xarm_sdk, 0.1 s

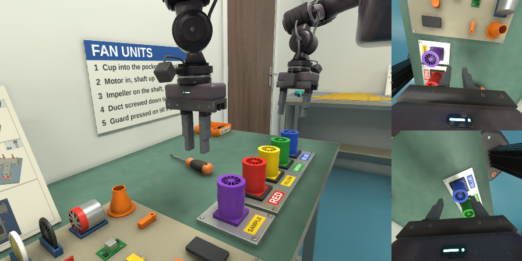R 288 -117 141, 6 16 -99, -94 33 -1, 66. L 371 282 136, 0 0 -100, 100 0 0, 26. Base. Camera 115 636 281, 57 -78 -25, -81 -58 -4
right.set_servo_cartesian([287.9, -117.3, 140.7, -179.7, 9.8, -109.3])
right.set_gripper_position(507)
left.set_servo_cartesian([370.9, 281.7, 135.7, -179.9, 0.1, 89.8])
left.set_gripper_position(199)
base.move(0.0, 0.0, 0.0)

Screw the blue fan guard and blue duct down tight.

right.set_servo_cartesian([299.5, -157.8, 158.5, -180.0, 5.5, -109.3])
left.set_servo_cartesian([370.7, 281.2, 136.1, -180.0, 0.1, 89.8])
base.move(-0.1, -0.1, 0.0)
